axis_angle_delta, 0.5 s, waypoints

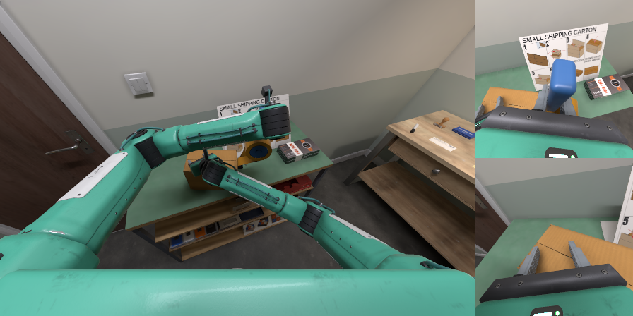R 608 181 152, 72 51 -47, 58 -82 0, 60. L 619 -75 326, 76 10 -64, -1 -99 -16, 22. Base. Head 0 48. Camera 132 -2 692, 67 0 -75, 0 -100 0

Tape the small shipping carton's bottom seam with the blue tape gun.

right position: 0.0 0.0 -1.2; rotation: -0.57 0.82 -0.07 1.8
left position: 0.2 2.6 3.0; rotation: -1.00 0.04 -0.01 4.3; gripper: 0.0
base: 0.0 0.0 0.0
